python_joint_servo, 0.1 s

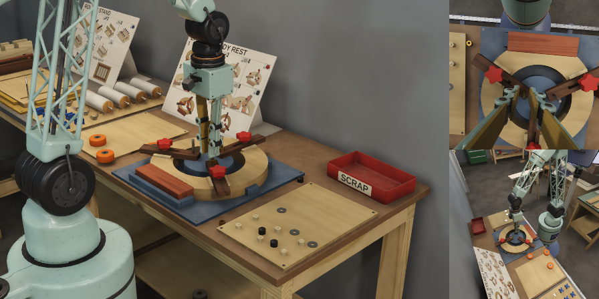R joints 91 9 136 0 35 3, 24 -458 105, 0 0 -100, 100 -6 0, 25. Torso joints 10. Camera -1154 538 827, 67 -60 -43, -67 -74 -1
arm.servo_j([1.581, 0.164, 2.367, -0.004, 0.609, 0.048])
arm.gripper.move(0.025)
torso.move(0.010)

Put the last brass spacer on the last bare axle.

arm.servo_j([1.596, 0.121, 2.326, 0.015, 0.699, 0.086])
